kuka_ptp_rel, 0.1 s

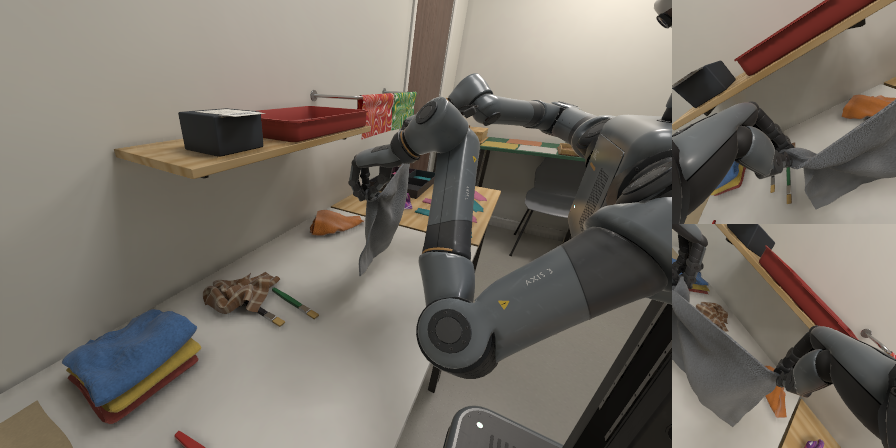R joints 45 89 -31 139 63 -60 50, 535 -173 1129, 23 4 -97, 91 34 23, 0, tips 14 42 123, 24 52 125, 6 47 122, -13 47 121. L joints 36 33 -30 134 18 -103 62, 536 90 1087, 22 -15 -96, -97 -9 -20, 0, tips 13 -36 123, 24 -50 125, 6 -51 125, -13 -47 121. Torso joints 647. Base. Camera 260 689 1317, 46 -77 -43, -85 -52 2

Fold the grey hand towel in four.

R: PTP_REL {A1 0.83, A2 -0.65, A3 -0.24, A4 -0.09, A5 -0.42, A6 -0.72, A7 -0.13}
L: PTP_REL {A1 -2.42, A2 -0.26, A3 1.32, A4 0.18, A5 1.29, A6 3.28, A7 -0.97}
